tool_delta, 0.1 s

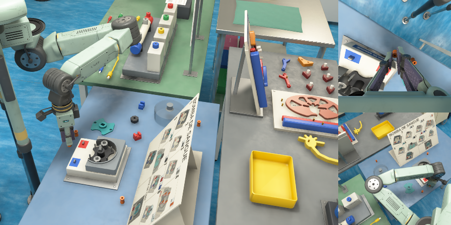R -296 925 899, 0 100 0, -35 0 94, 10. Base. Camera 975, 4 66 75, 100 -6 0

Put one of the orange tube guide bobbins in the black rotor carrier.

R504480463500500505490 B500500500
